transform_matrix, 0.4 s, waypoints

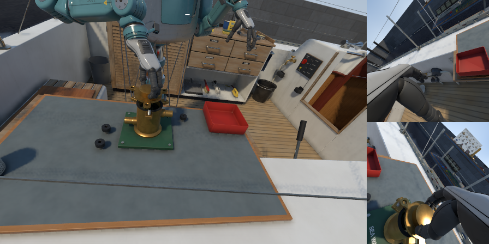R 364 -347 191, 0 -1 -100, 97 -22 0, 48, tips 15 16 124, 24 79 125, 7 78 125. L 369 179 285, 0 0 -100, -100 0 0, 96, tips 15 12 123, 21 -106 124, 4 -106 125. Base. Camera 720 -654 464, -43 65 -63, 73 66 19
right matrix: 0.224 0.974 -0.004 0.364 0.974 -0.224 -0.006 -0.347 -0.006 -0.002 -1.000 0.191; gripper: 0.048; thumb: 0.015 0.016 0.124; index: 0.024 0.079 0.125; middle: 0.007 0.078 0.125
left matrix: 0.000 -1.000 0.000 0.369 -1.000 0.000 0.000 0.179 0.000 0.000 -1.000 0.285; gripper: 0.096; thumb: 0.015 0.012 0.123; index: 0.021 -0.106 0.124; middle: 0.004 -0.106 0.125
base: 0.000 0.000 0.000

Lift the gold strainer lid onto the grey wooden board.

right matrix: 0.430 0.903 -0.004 0.303 0.903 -0.430 -0.002 -0.419 -0.004 -0.003 -1.000 0.201; gripper: 0.033; thumb: 0.020 0.055 0.111; index: 0.022 0.059 0.121; middle: 0.006 0.059 0.120
